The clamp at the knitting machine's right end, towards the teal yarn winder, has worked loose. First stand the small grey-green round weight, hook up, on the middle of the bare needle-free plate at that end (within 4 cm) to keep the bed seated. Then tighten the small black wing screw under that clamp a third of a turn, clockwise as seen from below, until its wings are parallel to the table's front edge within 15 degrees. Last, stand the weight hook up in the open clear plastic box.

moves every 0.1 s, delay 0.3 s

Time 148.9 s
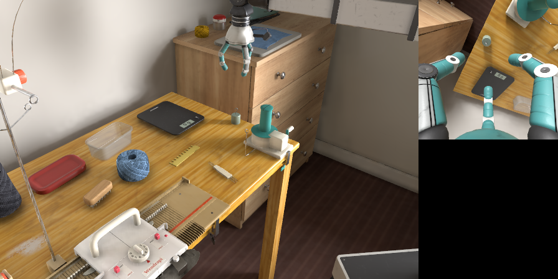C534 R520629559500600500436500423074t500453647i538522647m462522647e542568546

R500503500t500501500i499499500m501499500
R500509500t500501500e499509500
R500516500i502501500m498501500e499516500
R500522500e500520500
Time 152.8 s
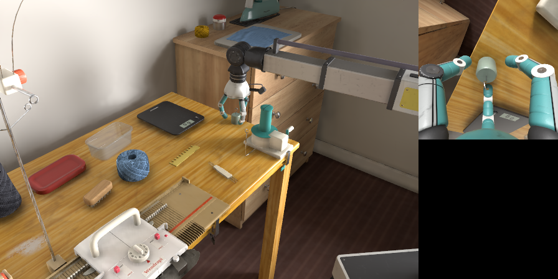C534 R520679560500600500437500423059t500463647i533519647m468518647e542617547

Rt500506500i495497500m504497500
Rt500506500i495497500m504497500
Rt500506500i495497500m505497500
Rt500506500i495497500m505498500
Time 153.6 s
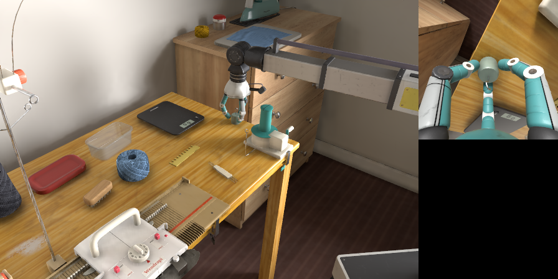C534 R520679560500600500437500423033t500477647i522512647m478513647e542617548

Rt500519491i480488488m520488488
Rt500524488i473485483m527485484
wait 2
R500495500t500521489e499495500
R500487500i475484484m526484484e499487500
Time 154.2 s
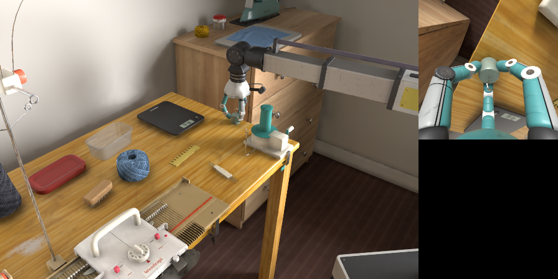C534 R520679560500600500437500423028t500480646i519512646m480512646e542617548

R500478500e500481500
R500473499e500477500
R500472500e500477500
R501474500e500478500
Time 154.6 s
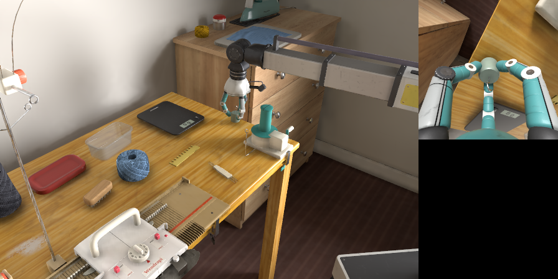C534 R519674560500600500437500423028t500480646i520511646m480512646e542613548

R501479500e500480500
hold
hold
hold
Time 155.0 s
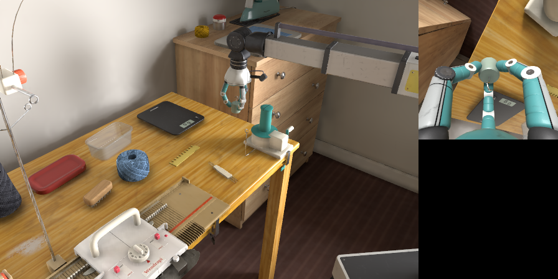C534 R520664560500600500437500423028t500480646i520511646m480512646e542603548

hold
hold
R497499492500499500500
R493499482500498500500
R489500470500496500500
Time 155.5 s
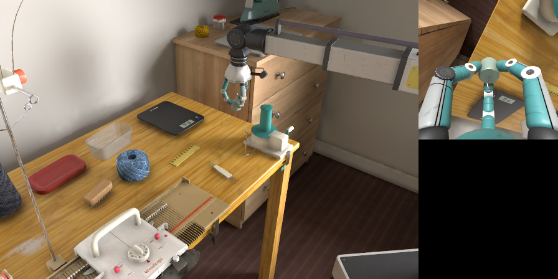C534 R520664560500600500437500423028t500480646i520511646m480512646e542602547

R487500462500495500500
R485500455500494500500
R483500451500493500500
R482500449500493500500
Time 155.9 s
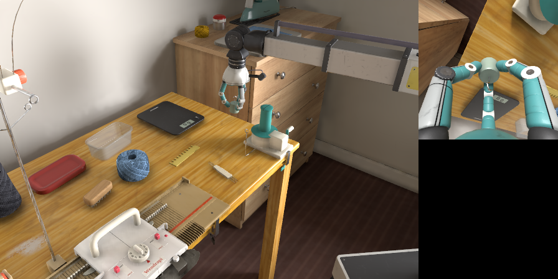C534 R516664551500600500440500420028t500480646i520511646m480512646e539602537

R482500449499494500500
R482499449499494500500
R482500449500493500500
R482500449500493500500
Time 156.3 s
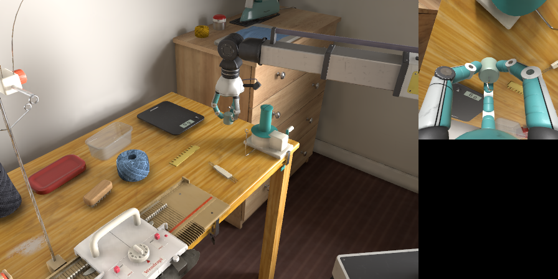C534 R510664530500600500448500415028t500480646i520511646m480512646e533602518

R482500449499493500500
R482500449499493500500
R482500449500493500500
R482500449500493500500
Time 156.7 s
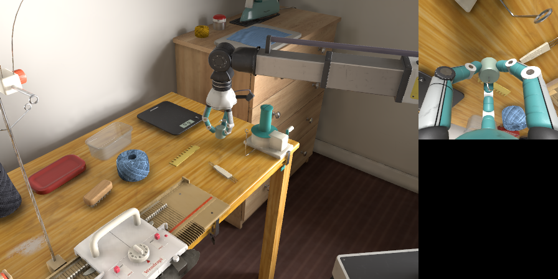C534 R502664508500600500457500410028t500480646i520511646m480512646e526602499

R482500449499494501500i474485484m525484484
R482500449499494501500
R483500449500493500500
R482500449500493500500
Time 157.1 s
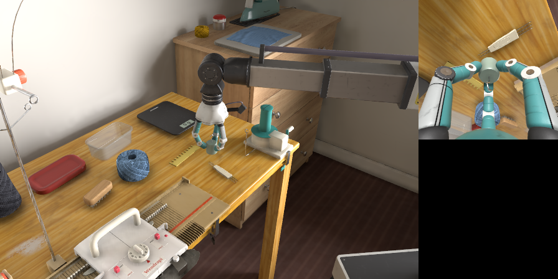C534 R495664485501600500466500406028t500480646i520511646m480512646e519602480

R482500450500493500500
R484500454499494500500
R486500459499495500500
R489500468500496500500
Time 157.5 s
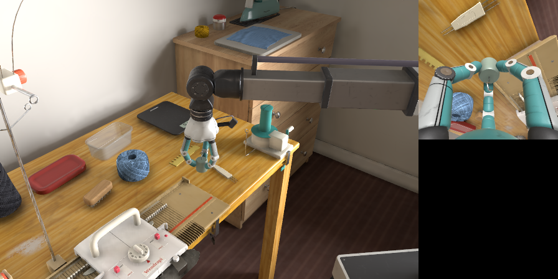C534 R488664463500600500476500403028t500480646i519512646m480512646e512602461

R492500477500497500500
R496500488
hold
hold
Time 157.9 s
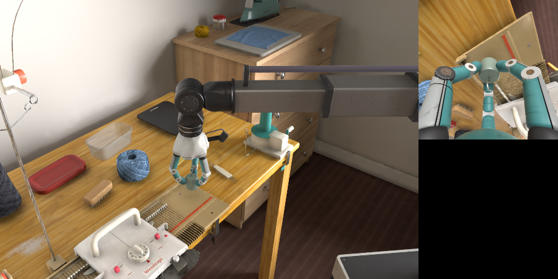C534 R483664447500600500483500401028t500480646i519512646m480512646e507602448

hold
R500502500e500503500
R500509500500499500500e500510500
R500516500e500517500
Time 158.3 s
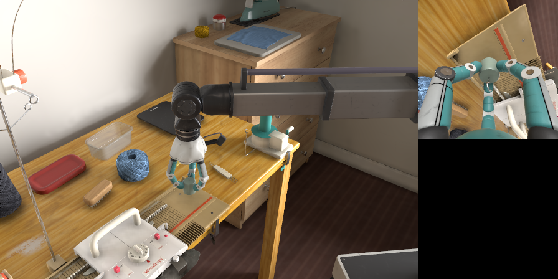C534 R482664445500600500483500401028t500480646i519512646m480512646e507602448

R500520500e501520500
R500516500e501517500
R500508500e501509500
Re501503500
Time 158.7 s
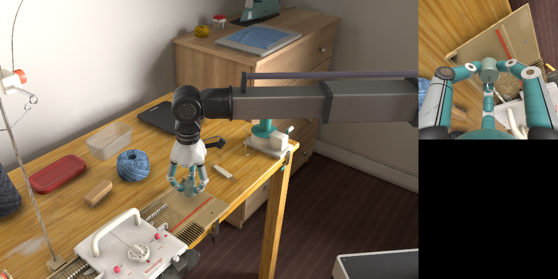C534 R482667445500600500484500401028t500480646i519512646m480512646e507606447

hold
hold
R500501500t500517492i479488488m521487488
Rt500507498i491495497m508495497
Rt500499500i500500501m500500501
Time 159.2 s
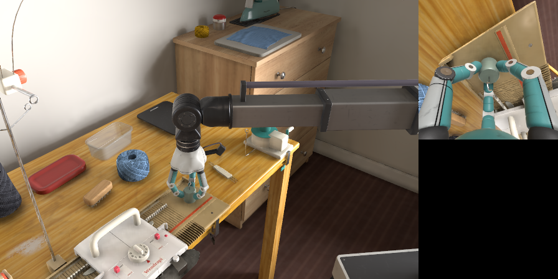C534 R482672445500600500484500401028t500480646i520512646m480512646e507610447

Ri501500500m499500500
Rt500499500
Ri500500499m500500499
Rt500498499i502501499m499501499
Rt500492500i506503500m495503500
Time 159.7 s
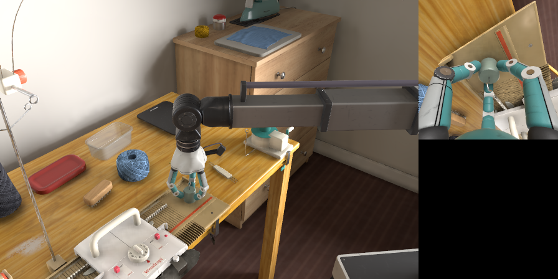C534 R482672445500600500484500401033t500477647i521512647m478513647e507610447

Rt500487499i510506500m490505500
Rt500487500i510506500m490506500
Rt500492500i506504500m494503500
hold
hold
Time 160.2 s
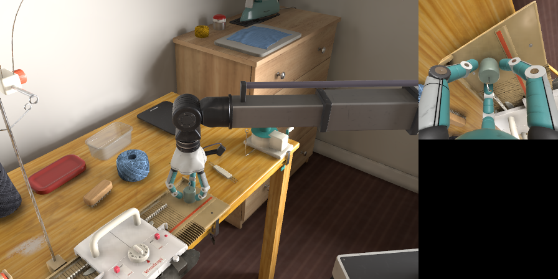C534 R482672445500600500484500401048t500468646i528516646m472516646e507610447

hold
R507500494501500502500t500496500i504502500m496502500
R516500487503500503500t500495500
R526499479506501507500i504502500
R530497475509501511500
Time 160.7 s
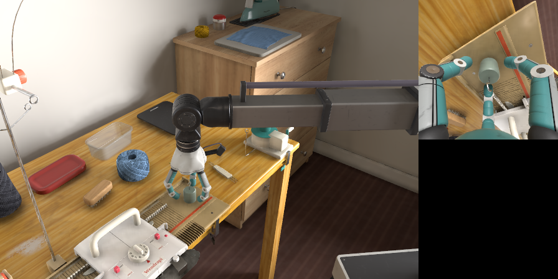C534 R482672445500600500484500401058t500463646i532519646m468518646e508610446

R532494474514498514500
R528490476518495514500
R523486480521492512500
R519482483522490510500
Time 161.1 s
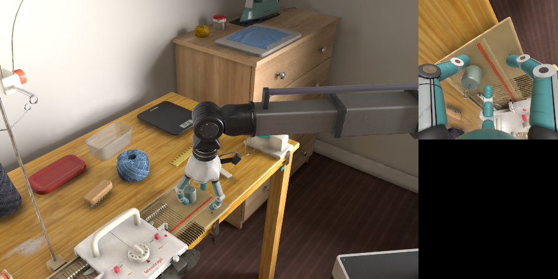C534 R493671436488599510483508402067t500458646i536521646m465520646e529610432

R516479485522489509500
R514476486523488508500
R512473487523488507500
R509470487523488507500
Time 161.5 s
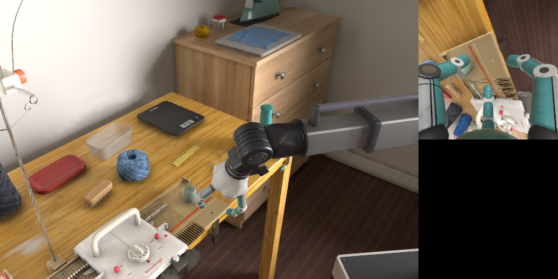C534 R502664429468588536492535407067t500458646i536521646m464520646e548610413

R507468487523488507500
R506466488523488506500
R505465490524489505500
R503464491525490504500
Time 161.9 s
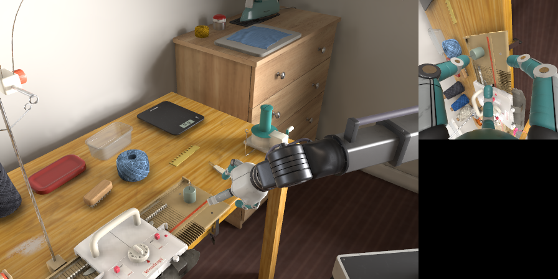C534 R506652424450567555502564423067t500458646i536521646m464520646e561610400

R502463491525491502500
R501464492525492501500
R501466494524493501500
R500470496521494500500
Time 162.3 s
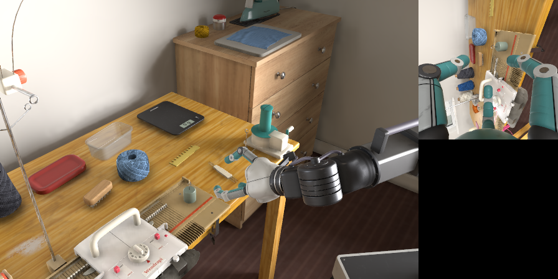C534 R508638420438545564506584446067t500458646i536521646m464520646e568610393

R500476497517496500500
R499483498512498500500
R499491499507499500500
hold
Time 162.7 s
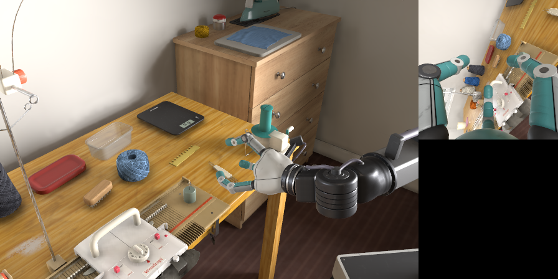C534 R508622417430520568510598482067t500458646i536521646m464520646e573610388

R500499500
hold
hold
R500502501
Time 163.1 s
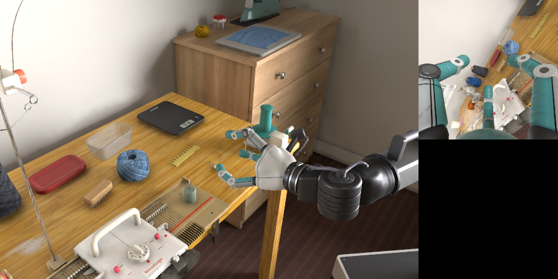C534 R508619417429514569510599490067t500458646i536521646m464520646e573610388

R500505501
R500508500e499508500
R500511500e499511499
R500515500e499514499
R500519500e499518499
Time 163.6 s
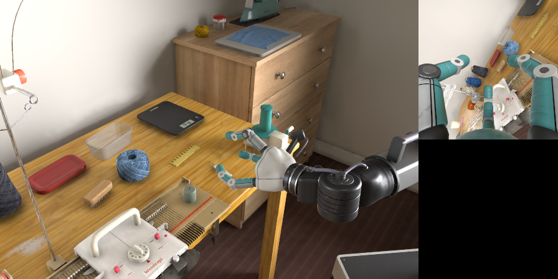C534 R508621417429514569510599490067t500458646i536521646m464520646e573612388

R500522500e499521499
R500524500e499522499
R500526500e499523500
R500529500e499522500
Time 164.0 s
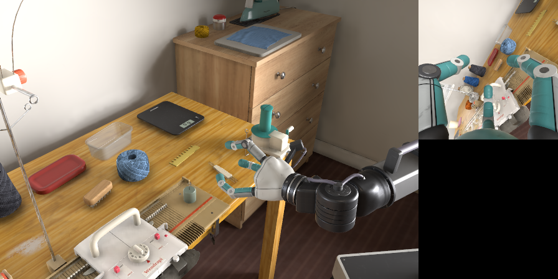C534 R508628417429514569510599490067t500458646i536521646m464520646e573620388

R500528500e499522500
R500527500e499522500
R500526500e499522500
R500525500e499522500
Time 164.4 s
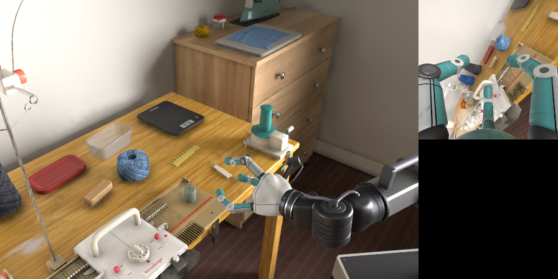C534 R508639417429515569511599489067t500458646i536521646m464520646e573630388

R500525500e499522500
R500525500e499522500
R500525500e499522500
R500525500e499522500
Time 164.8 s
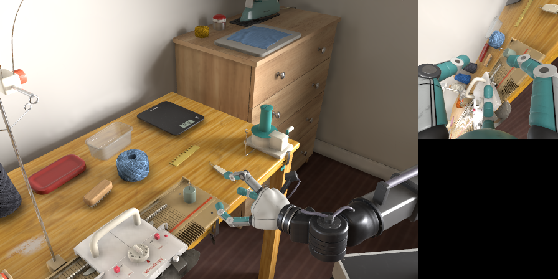C534 R508649417429515569511599489067t500458646i536521646m464520646e573640388

R500525500e499522500
R500525500e499522500
R500526500e499522500
R500526500e499522500
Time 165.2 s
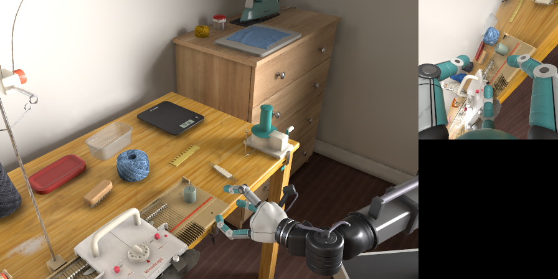C534 R508658417429515569511599489067t500458646i536521646m464520646e573647388

R500525500e499522500
R500525500e499522500
R500525500e499522500
R500526500e499522500
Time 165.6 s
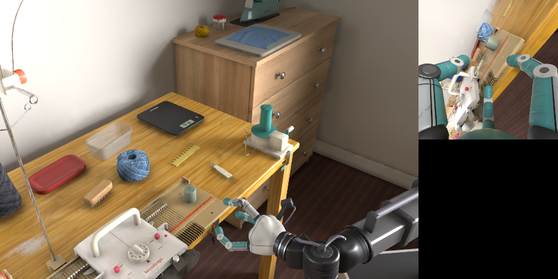C534 R508668417429516569511599489067t500458646i536521646m464520646e573657388

R500526500e499522500
R500525500e499522500
R500525501e499522500
R500525500e499522500
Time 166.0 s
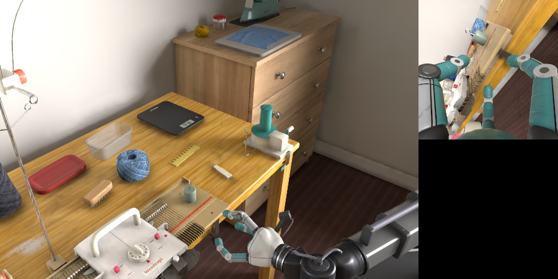C534 R508680417429516569511599489067t500458646i536521646m464520646e573670388

R500526500e499522500
R500525500e499522499
R500525500e499522500
R500525500e499522500
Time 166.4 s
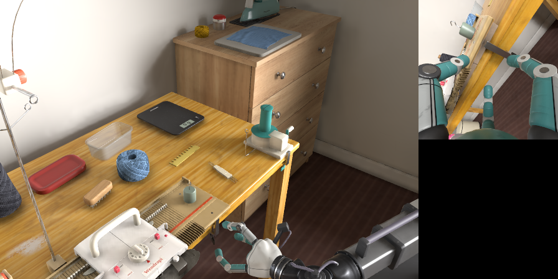C534 R508688417429515569511599489067t500458646i536521646m464520646e573677388

R500525500e499522500
R500525500e499522500
R500526500e499522500
R500525500e499522500
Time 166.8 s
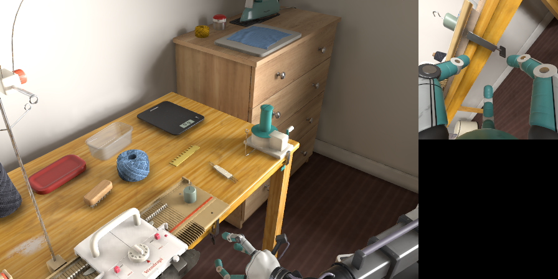C534 R508699417429515569511599489067t500458646i536521646m464520646e573690388

R500525500e499522500
R500523500e500522500
R500521500e500522499
R500517500e500520499
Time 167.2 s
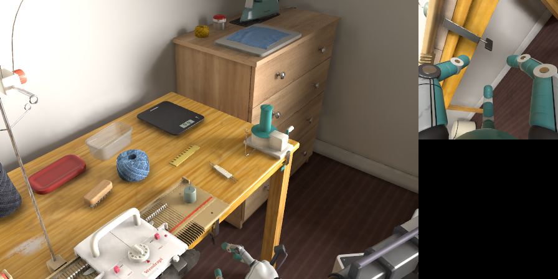C534 R508709417429515569511599489067t500458646i536521646m464520646e573700388

R500513500e500514500
R500508500e500508500
R500504500e500504500
hold
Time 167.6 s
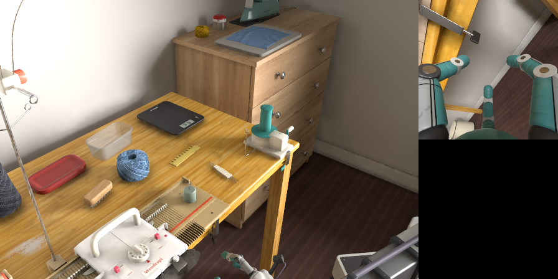C534 R508717417429514569510599490067t500458646i536521646m464520646e573708388

hold
R496501503
R491501506500500499500
R486501510
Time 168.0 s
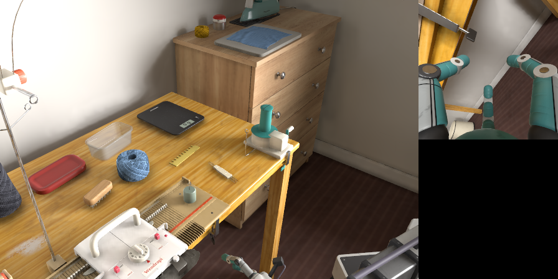C534 R508718417429514569510599490067t500458646i536521646m464520646e573709388

R483500513
R482500515
R483500516
R486500515
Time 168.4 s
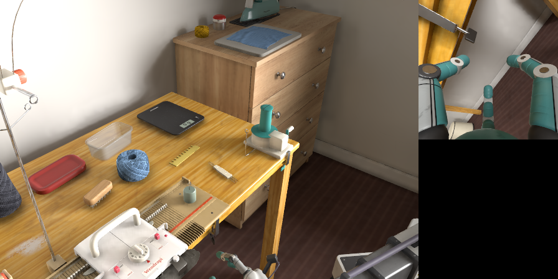C534 R502718421429514569510599490067t500458646i536521646m464520646e568709391

R489500514
R495500511
R501500508
R505500506
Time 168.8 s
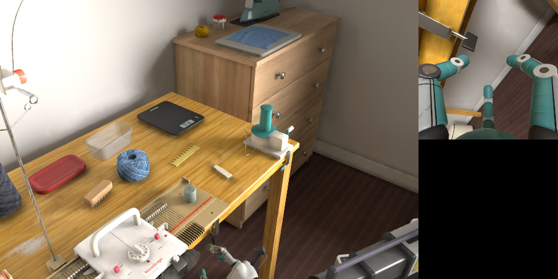C534 R496718427429514569510599490067t500458646i536521646m464520646e562709396

R506500504
R505500502500499500500
R505500500500497500500
R506499501500494501500
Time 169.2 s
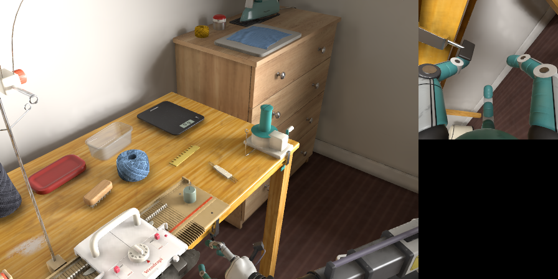C534 R497718430429514569511599490067t500458646i536521646m464520646e564709399

R507499501499491501500t500501500
R508499502499489501500
R509499503500488500500
R509499504500487500500
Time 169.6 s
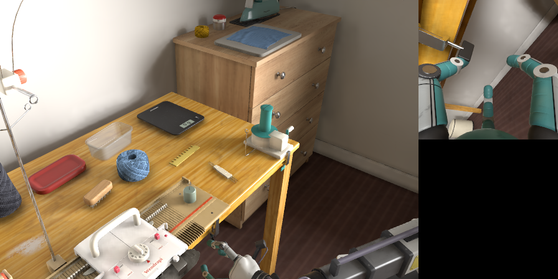C534 R498718429424514564511599491067t500457647i536521646m464520646e567709400

R509499505499487501500t500502500
R509499505499487501500
R509499506499487501500
R509498507499487501500
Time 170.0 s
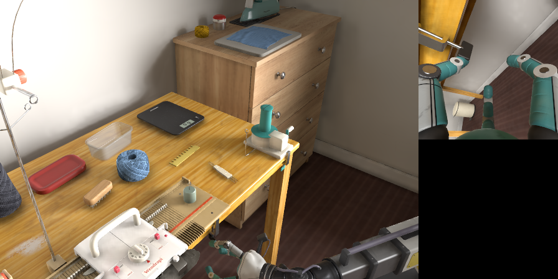C534 R500718430414515549513599494068t500457647i536521646m464520646e575709409

R508498507499487501500t500503499
R508499508499489501500
R507499508499491501500
R506499509499492501500
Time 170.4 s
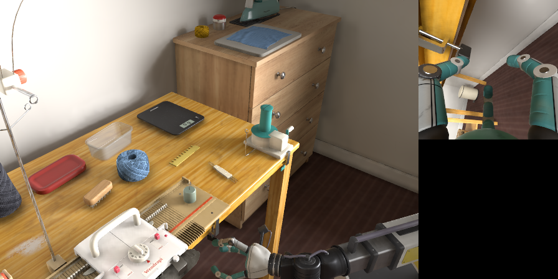C534 R503718431405515529514599497067t500457647i536521646m464520646e585709422

R506499510499494501500
R505499510
R503499510
R501499511
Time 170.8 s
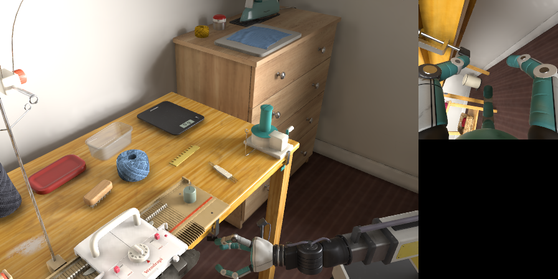C534 R504718433402514516514599499067t500459646i536521646m464520646e589709430

R499500511498501500500
R497501509t500499500
R496501506t500498501
R495501504
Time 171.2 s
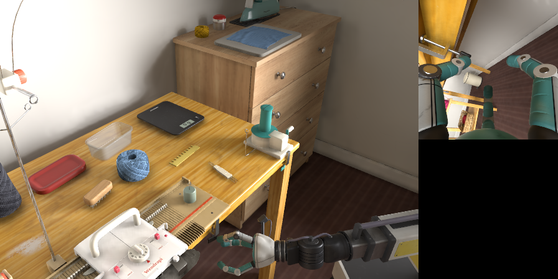C534 R505718436402514515514599499065t500461646i536521646m464520646e590709433

R494501504t500496501
Rt500494502
Rt500493502
R499503500t500491502
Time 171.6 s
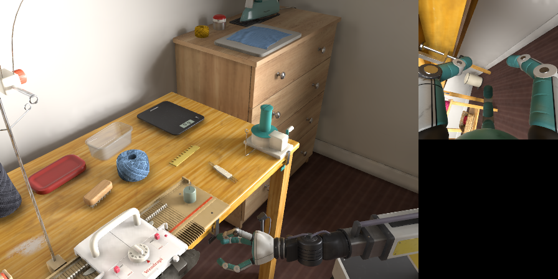C534 R505717437402513515513599498064t500463645i536521646m464520646e590709434

R503503496t500490503
R510502491t500491502
R517501486t500498500
R524501483t500503499
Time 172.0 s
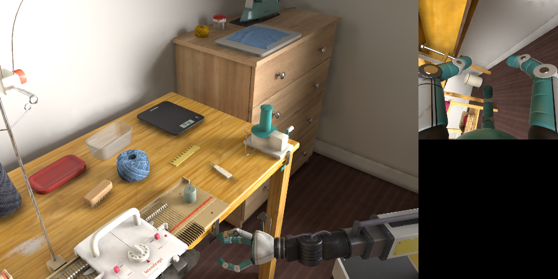C534 R505718437402513516513599498068t500457647i536521646m464520646e590709433

R525501482t500504499
R523500483
R519500486t500502500
R512500492
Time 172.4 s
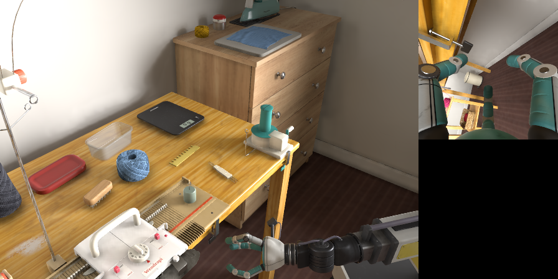C534 R515718430402514516514599498068t500456647i536521646m464520646e599709428

hold
hold
hold
hold
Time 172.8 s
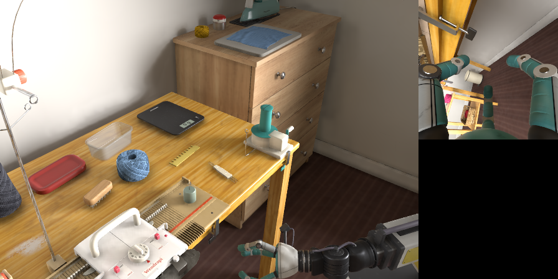C534 R520718426402514516514599498067t500458647i536521646m464520646e604709425

hold
R500498500
R500495500
R500491500e500492500
R500488500e500488500
R500485500e500485500
